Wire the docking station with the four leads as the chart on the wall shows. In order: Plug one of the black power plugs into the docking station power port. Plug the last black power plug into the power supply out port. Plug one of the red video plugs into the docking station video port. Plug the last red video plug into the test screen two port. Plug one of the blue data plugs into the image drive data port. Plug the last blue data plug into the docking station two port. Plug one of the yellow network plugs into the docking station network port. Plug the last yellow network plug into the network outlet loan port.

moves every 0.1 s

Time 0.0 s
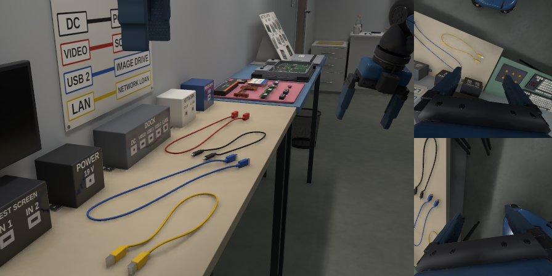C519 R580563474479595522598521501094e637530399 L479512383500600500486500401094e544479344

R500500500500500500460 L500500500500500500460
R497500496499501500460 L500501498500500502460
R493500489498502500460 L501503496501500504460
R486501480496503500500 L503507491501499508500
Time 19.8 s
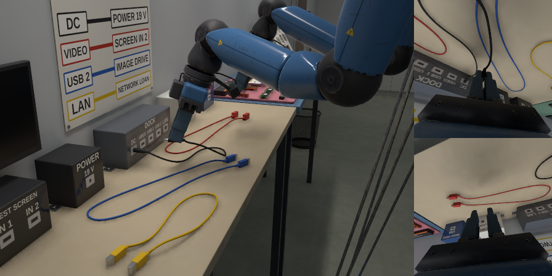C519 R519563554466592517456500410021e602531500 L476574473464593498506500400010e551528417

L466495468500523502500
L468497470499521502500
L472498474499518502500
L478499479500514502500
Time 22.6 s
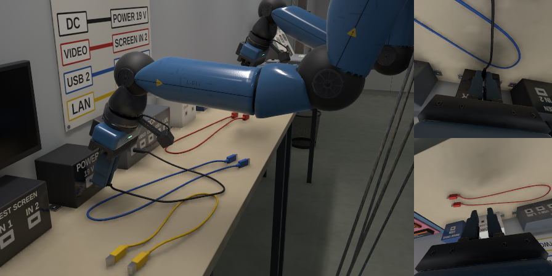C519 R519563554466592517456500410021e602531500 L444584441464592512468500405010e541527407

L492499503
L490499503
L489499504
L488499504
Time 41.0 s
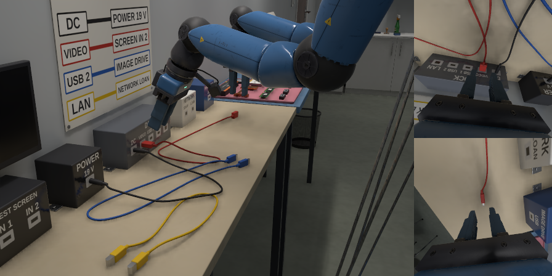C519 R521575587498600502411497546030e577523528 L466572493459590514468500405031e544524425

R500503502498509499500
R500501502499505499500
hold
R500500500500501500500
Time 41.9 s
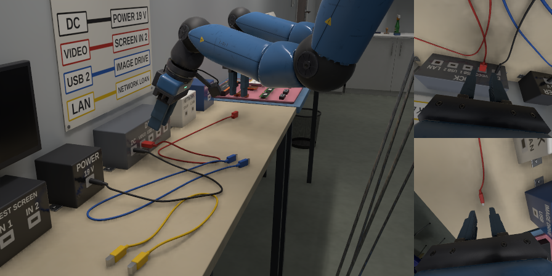C519 R521576588500600501416500555030e575522529 L466572493459590514468500405031e544524425

R500516500
R500521500499498500500
R499523499
R500521499500499500500
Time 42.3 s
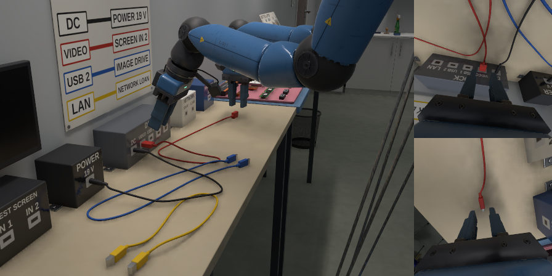C519 R521586588500600499415500553030e575522530 L466572493459590514468500405031e544524425

R500518500
R500515500
R500512500
R500507500
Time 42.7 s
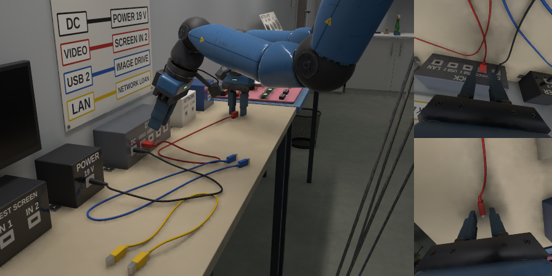C519 R521593588500600500415500552030e575522530 L466572493459590514468500405031e544524425

hold
hold
R501499500500500500470
hold
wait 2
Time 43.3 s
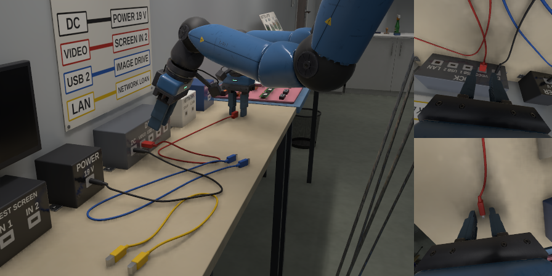C519 R521593588500600500415500552030e575522530 L466572493459590514468500405031e544524425

hold
hold
hold
hold
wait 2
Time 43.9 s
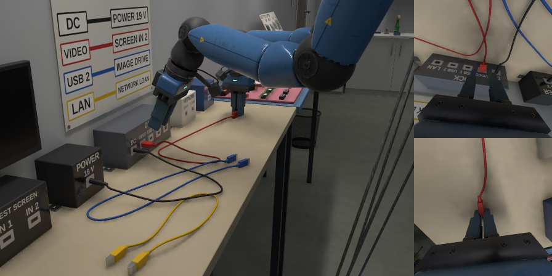C519 R521593588500600500415500552010e575522530 L466572493459590514468500405031e544524425

R500492499 L504498504501502498494
R499483499500499500500 L509496509503503497500
R498477497499497502500 L515494515506505495500
R498475493498493504500 L522493520508507493500
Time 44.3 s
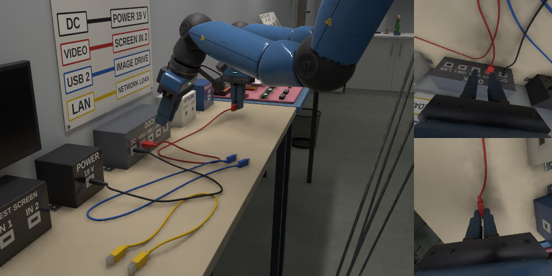C519 R520585587498600499413499549010e575522529 L471570498466591522462508408025e544524425

R496481487497488507500 L529490526510508491500
R493489481496483511500 L534488531512510489500
R491494477495479513500 L537489534514511488500
R490494475495476515500 L539490536515512488500
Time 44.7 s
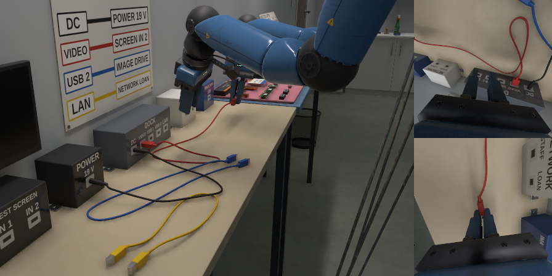C519 R517580578483598490404486524010e580525525 L486565512485589543452532418025e545524425

R490493473496475516500 L540493538516512488500
R490492473497476517500 L540496537517512488500
R490491473497476518500 L538498534517511490500
R491491473498477518500 L535500531516510491500
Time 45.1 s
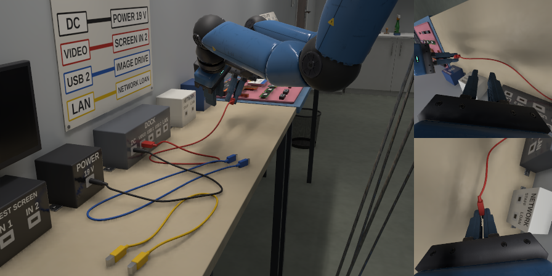C519 R513576566464590476409461489010e585527520 L503564528508576564446558438025e546524426

R491491473500478519500 L529501526513508492500
R491491474501479519500 L522501521511506494500
R492492477501481518500 L515501514508505496500
R493493480501484516500 L510500509505503497500
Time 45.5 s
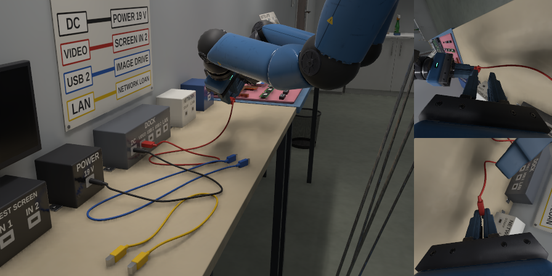C519 R510573555450578463430438463010e589529516 L512564536519565573447570452025e547523428

R494494483501487513500
R496495487501489510500 L502500501
R498497490500493507500
R499498493500496505500
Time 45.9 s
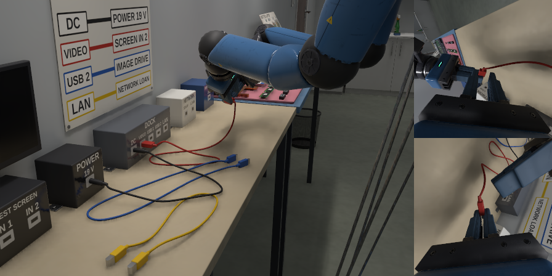C519 R508571550445571457445430454010e591529514 L513564537520564574447571453025e547523428

R499499497
R499499500500499501500
hold
hold
hold
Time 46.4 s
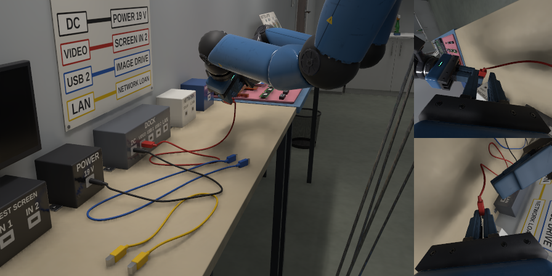C519 R508571550444571456447429453010e591529514 L513564537520564574447571453025e547523428

L501504504500501501500
L502508508501502501500
L502510510
L502510510500501500500
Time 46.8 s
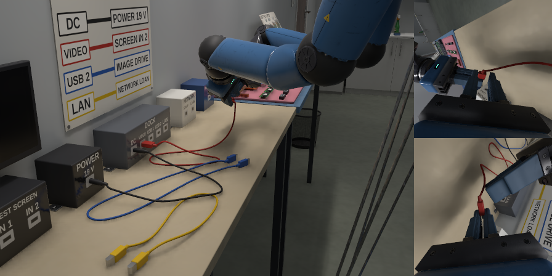C519 R508571550444571456447429453010e591529514 L513567540521564574446571455025e546522431

L503509510
L503508509
L502506508
L503505507
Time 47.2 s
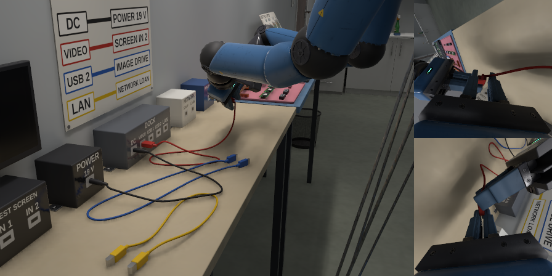C519 R508571550445571456447429453010e591529514 L514571544522564574445571455025e544520435

L502503504
hold
hold
L500500500500500500475
hold
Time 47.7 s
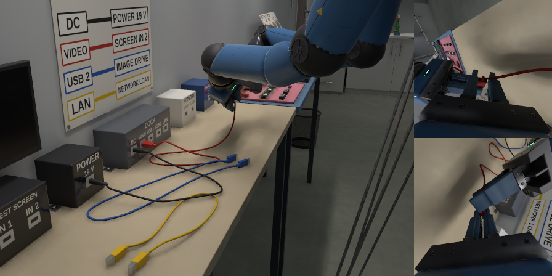C519 R508571550445571456447429453010e591529514 L515572545522564574446571455025e544519436

L500499500
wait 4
R501500500500500500520
hold
hold
hold
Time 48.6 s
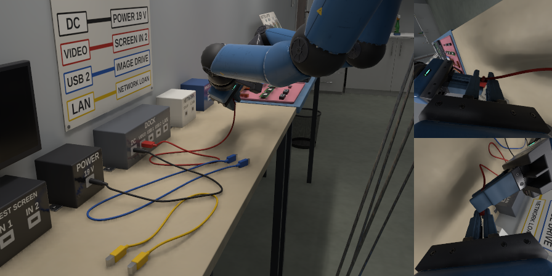C519 R508571550444571456447429453010e591529514 L515572545522564574445571455019e544519436

hold
hold
R501498500
R504494502
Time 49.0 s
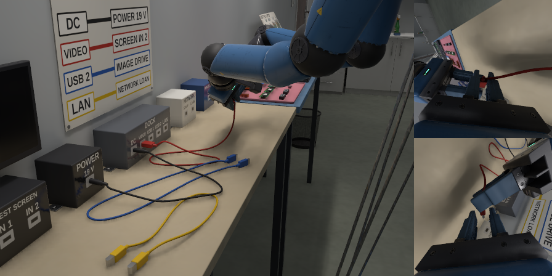C519 R508571550444571456447429453030e591529514 L514572545521564574445571455019e544519436

R508490506500500500510
R514483511502499499500
R517479515505499498500 L500500499
R515484515510498497500 L496499493499500501500
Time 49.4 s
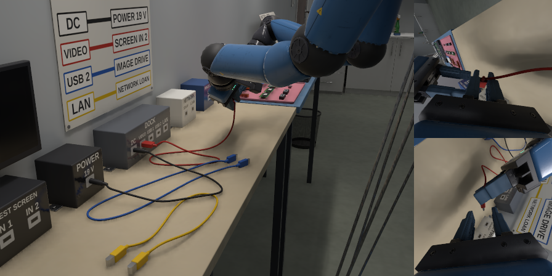C519 R513564554446573458446432450040e592529514 L514572545522564574446571455019e544520436

R512491514516497496500 L491499484498499502500
R510494514521497495500 L485498473496497503500
R511495515524496494500 L480498463494496503500
R511498516525496493500 L476497456493495504500
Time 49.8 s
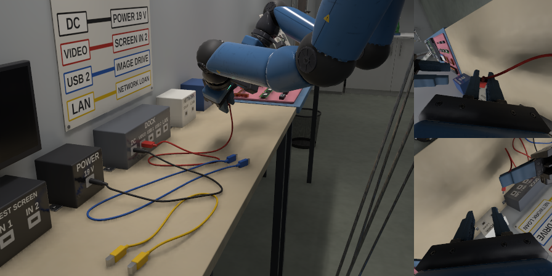C519 R518561560451584476445450433040e593530512 L510571537517568571445566450019e546523428

R511501516524496492500 L474497452492494505500
R510503515521496493500 L473497451491494505500
R509505513518497493500 L473497451491495504500
R507504511515497494500 L472497451491495504500
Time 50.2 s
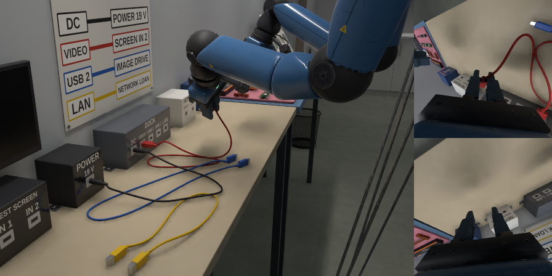C519 R523562568463593507447485417040e596530507 L497570512506578562446555437019e549527418

R506503508512497496500 L472498451491494505500
R504502506509499497500 L473499450491494505500
R503501504506500498500 L473499450492495506500
L472500450492495506500
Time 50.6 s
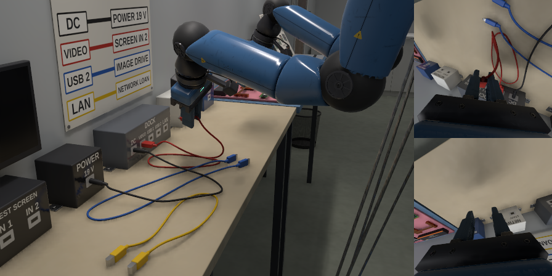C519 R525563571467592519448499414040e598531505 L486569490495585552448542426019e551529411

L472501450492494506500
R500500500 L472501450492493506500
L472501450492494506500
L472502450492494506500
